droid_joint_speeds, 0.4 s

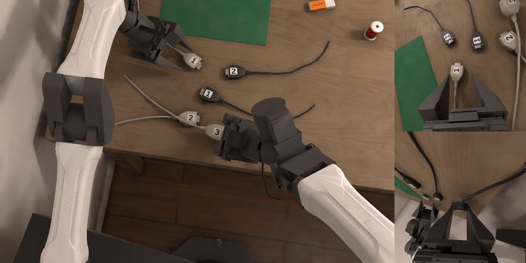R joints 44 38 95 6 69 -45, 429 96 40, 20 68 -71, -96 0 -27, 30. L joints -9 77 26 80 55 66, 574 251 34, 4 -57 -82, -97 18 -18, 48. Camera 214 112 856, 24 7 -97, 29 -96 0

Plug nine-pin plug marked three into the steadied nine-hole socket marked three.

[-0.31, 0.26, -0.43, 0.59, -0.75, -0.35, 0.73, 0.03, 0.17, -0.29, 0.23, 0.08, 0.17, 0.36]
